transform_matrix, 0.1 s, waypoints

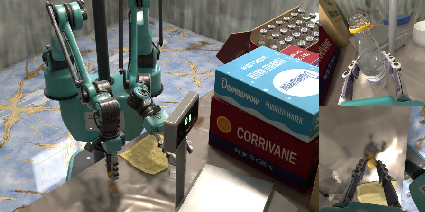R 602 64 47, 0 0 -100, -91 -42 0, 30. L 617 296 138, 77 54 -34, 58 -82 0, 59. Camera 1856 182 1137, -83 3 -55, 4 100 0
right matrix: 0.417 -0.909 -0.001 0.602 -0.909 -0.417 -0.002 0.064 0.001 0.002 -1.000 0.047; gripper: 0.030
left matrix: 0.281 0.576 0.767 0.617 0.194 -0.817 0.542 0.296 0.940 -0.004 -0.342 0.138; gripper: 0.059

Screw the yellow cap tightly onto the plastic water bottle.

right matrix: 0.692 -0.722 0.007 0.599 -0.722 -0.692 0.001 0.072 0.004 -0.006 -1.000 0.144; gripper: 0.020
left matrix: 0.294 0.481 0.826 0.602 0.166 -0.877 0.452 0.231 0.941 0.004 -0.338 0.147; gripper: 0.052
